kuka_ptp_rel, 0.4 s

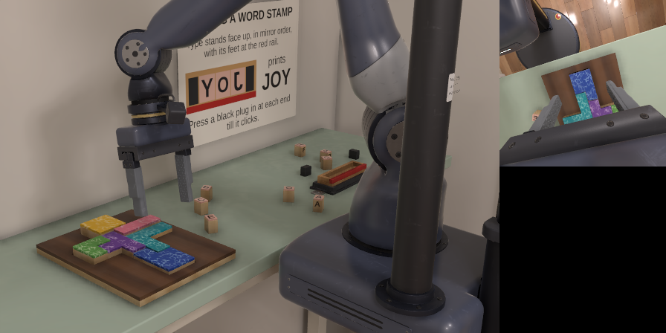R joints -41 27 101 11 60 31, 308 262 119, -20 4 -98, -6 100 5, 82. Torso joints 494. Camera -434 845 496, 66 -68 -32, -72 -70 1

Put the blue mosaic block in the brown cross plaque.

PTP_REL {A1 -2.53, A2 -11.83, A3 6.19, A4 -3.98, A5 -7.72, A6 4.55}
GRIP(110.0)
